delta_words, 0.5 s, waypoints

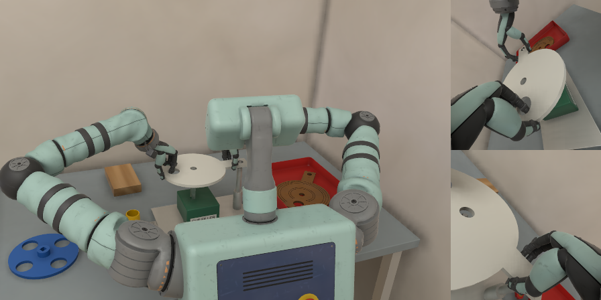R 46 640 1174, -1 100 0, -37 -1 93, 34, tips 13 16 104, 20 62 105, 5 62 105. L -132 640 1092, 0 100 0, -69 0 -72, 5, tips 13 -27 104, 13 -50 105, 6 -38 53. Base. Camera 812, 2 45 89, 100 -5 0

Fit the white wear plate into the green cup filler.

R left 1 down 12 close 15t502525492i499486497m500487496 L down 11 tipaway 0 close 5t506476490i505522490m500500501 B500500500
